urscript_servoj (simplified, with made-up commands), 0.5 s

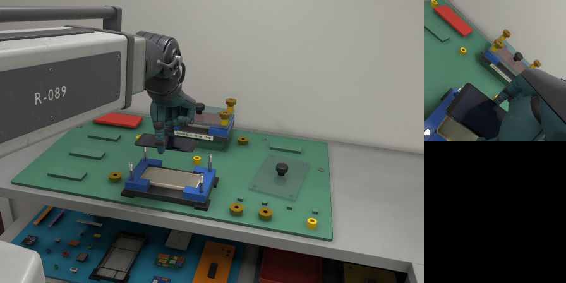R joints 22 81 34 3 -48 -9, 613 -211 120, -7 -1 -100, 96 -27 -7, 31, tips 15 10 123, 15 79 123, 7 33 76, -8 30 69, -17 30 61. Torso joints 710. Base. Camera -166 -246 536, 88 -7 -47, -5 -100 5
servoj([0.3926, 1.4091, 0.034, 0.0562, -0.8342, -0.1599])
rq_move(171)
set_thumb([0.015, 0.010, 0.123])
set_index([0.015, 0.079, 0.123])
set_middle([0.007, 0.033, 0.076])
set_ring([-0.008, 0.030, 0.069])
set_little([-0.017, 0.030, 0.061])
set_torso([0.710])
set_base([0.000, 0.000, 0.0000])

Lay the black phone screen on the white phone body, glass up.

servoj([0.4219, 1.2992, 0.041, 0.0710, -0.7390, -0.2064])
rq_move(213)
set_thumb([0.015, 0.016, 0.122])
set_index([0.015, 0.072, 0.123])
set_middle([0.006, 0.033, 0.076])
set_ring([-0.008, 0.030, 0.068])
set_little([-0.017, 0.031, 0.062])
